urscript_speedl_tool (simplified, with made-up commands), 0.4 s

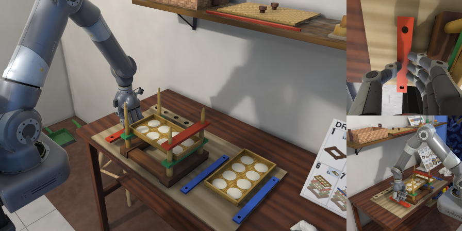R -193 714 1081, 0 100 0, 75 0 -67, 13, tips 0 -19 176, 30 17 178, 0 17 178, -30 17 178. Camera 786, 1 52 85, 100 -2 0

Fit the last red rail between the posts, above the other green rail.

speedl(in_tool([0.000, 0.000, -0.018, 0.00, 0.00, 0.00]), a=5)
rq_move(255)
set_thumb([0.000, 0.000, 0.000])
set_index([0.000, 0.000, 0.000])
set_middle([0.000, 0.000, 0.000])
set_ring([0.000, 0.000, 0.000])
